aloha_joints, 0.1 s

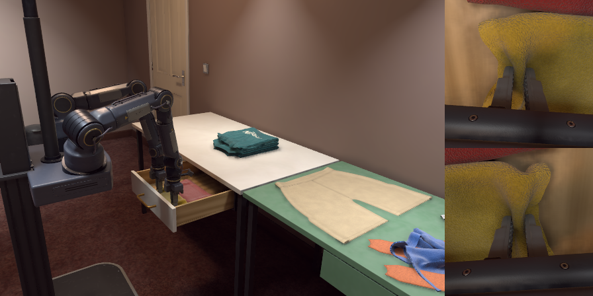R joints -16 85 -16 86 -15 15 28, 457 -84 676, 0 0 -100, 1 -100 0, 14. L joints -6 83 -2 86 -57 22 61, 454 86 676, 0 0 -100, 1 -100 0, 12. Torso joints 590. Base. Camera -176 -1435 1491, 53 78 -33, 83 -55 2
[-0.097, 1.451, -0.039, 1.507, -0.988, 0.377, 1.063, 0.11, -0.283, 1.482, -0.273, 1.495, -0.258, 0.263, 0.490, 0.13, 0.590, 0.000, 0.000, 0.000]

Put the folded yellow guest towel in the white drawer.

[-0.093, 1.453, -0.035, 1.502, -0.987, 0.382, 1.058, 0.20, -0.283, 1.484, -0.273, 1.493, -0.258, 0.265, 0.490, 0.22, 0.590, 0.000, 0.000, 0.000]
